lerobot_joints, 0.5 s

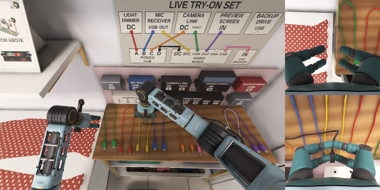R joints 46 5 -57 71 38 -94 -38, 501 -16 69, 4 -1 -100, 4 100 -1, 0, tips 19 -5 109, 19 6 108, -19 11 108, -19 -12 108. L joints -6 12 2 124 11 -97 95, 437 272 106, 37 0 -93, 0 -100 0, 28, tips 19 22 109, 19 -22 109, -19 -22 109, -19 22 109. Torso joints 833. Base. Head 0 49. Camera 132 1 671, 66 0 -75, 0 -100 0
{"right_j1.pos": 46.2, "right_j2.pos": 5.0, "right_j3.pos": -57.0, "right_j4.pos": 70.9, "right_j5.pos": 37.8, "right_j6.pos": -94.4, "right_j7.pos": -38.2, "right_grip.pos": 0, "right_thumb_x.pos": 18.6, "right_thumb_y.pos": -5.0, "right_thumb_z.pos": 108.7, "right_index_x.pos": 18.6, "right_index_y.pos": 5.9, "right_index_z.pos": 108.5, "right_middle_x.pos": -18.6, "right_middle_y.pos": 11.0, "right_middle_z.pos": 108.1, "right_ring_x.pos": -18.6, "right_ring_y.pos": -11.8, "right_ring_z.pos": 108.0, "left_j1.pos": -5.6, "left_j2.pos": 11.6, "left_j3.pos": 1.8, "left_j4.pos": 124.4, "left_j5.pos": 11.0, "left_j6.pos": -96.6, "left_j7.pos": 95.2, "left_grip.pos": 25, "left_thumb_x.pos": 18.6, "left_thumb_y.pos": 21.8, "left_thumb_z.pos": 108.8, "left_index_x.pos": 18.6, "left_index_y.pos": -22.4, "left_index_z.pos": 109.4, "left_middle_x.pos": -18.6, "left_middle_y.pos": -22.4, "left_middle_z.pos": 109.4, "left_ring_x.pos": -18.6, "left_ring_y.pos": 22.4, "left_ring_z.pos": 109.4, "t1.pos": 833.3, "forward.pos": 0.0, "left.pos": 0.0, "turn_left.pos": 0.0, "pan.pos": 0.1, "tilt.pos": 48.6}

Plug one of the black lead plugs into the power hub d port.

{"right_j1.pos": 48.4, "right_j2.pos": 3.2, "right_j3.pos": -56.8, "right_j4.pos": 65.5, "right_j5.pos": 38.2, "right_j6.pos": -92.1, "right_j7.pos": -41.8, "right_grip.pos": 0, "right_thumb_x.pos": 18.6, "right_thumb_y.pos": 4.6, "right_thumb_z.pos": 100.6, "right_index_x.pos": 18.6, "right_index_y.pos": -8.3, "right_index_z.pos": 96.7, "right_middle_x.pos": -18.6, "right_middle_y.pos": -3.0, "right_middle_z.pos": 96.5, "right_ring_x.pos": -18.6, "right_ring_y.pos": 2.2, "right_ring_z.pos": 96.4, "left_j1.pos": -5.6, "left_j2.pos": 11.5, "left_j3.pos": 1.8, "left_j4.pos": 124.5, "left_j5.pos": 11.0, "left_j6.pos": -96.6, "left_j7.pos": 95.2, "left_grip.pos": 25, "left_thumb_x.pos": 18.6, "left_thumb_y.pos": 22.5, "left_thumb_z.pos": 109.4, "left_index_x.pos": 18.6, "left_index_y.pos": -22.1, "left_index_z.pos": 109.3, "left_middle_x.pos": -18.6, "left_middle_y.pos": -22.1, "left_middle_z.pos": 109.3, "left_ring_x.pos": -18.6, "left_ring_y.pos": 22.1, "left_ring_z.pos": 109.3, "t1.pos": 833.3, "forward.pos": -0.2, "left.pos": 0.0, "turn_left.pos": 0.0, "pan.pos": 0.1, "tilt.pos": 48.6}
